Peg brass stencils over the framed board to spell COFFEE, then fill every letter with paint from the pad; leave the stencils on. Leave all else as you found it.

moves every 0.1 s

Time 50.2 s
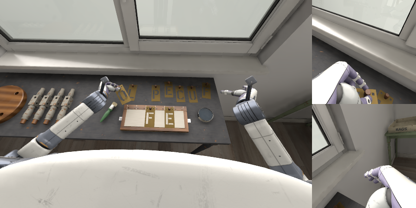C561 R597618339485564575598500520096t515488623i521606624m504606625r487607622l472604602e614610226 L447639359553569550570499428004t515468624i516444625m507455563r490458556l478458551e387606252 E504560

L530500477500518499500
L530500477499518499500
L530500477499518500500
L531500478500519500500
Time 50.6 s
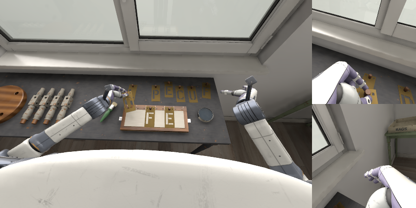C561 R597618339485564575598500520096t515488623i521606624m504606625r487607622l472604602e614610226 L460639349564569534549498413004t515468624i516444625m507455563r490458556l478458551e383602252 E504560

L531500478500519500500
L529502479499518500500
L525506481499517499500
L520510486499515499500
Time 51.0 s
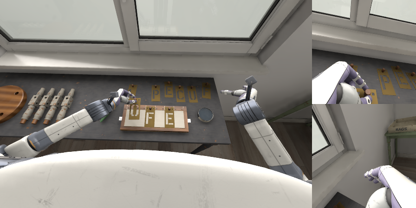C561 R597618339485564575598500520096t515488623i521606624m504606625r487607622l472604602e614610226 L473641339571569516524497403004t515468624i516444625m507455563r490458556l478458551e381599255 E504560

L514516490500510500500
L510521492e506507501
L507522494500501500500e507509497
L503519498e506508497
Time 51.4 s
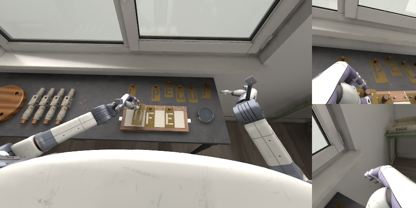C561 R597618339485564575598500520096t515488623i521606624m504606625r487607622l472604602e614610226 L478648336572569509515497401004t515468624i516444625m507455563r490458556l478458551e383600256 E504560

L501511500e504505498
Le501502499
hold
hold
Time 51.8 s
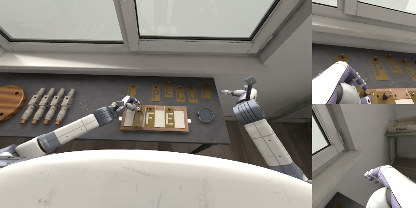C561 R597618339485564575598500520096t515488623i521606624m504606625r487607622l472604602e614610226 L478651336572569509515497401004t515468624i516444625m507455563r490458556l478458551e384602255 E504560

hold
L499502500500498500500
L499504500500496500500
L500504500500495499500
L500504500500495499500
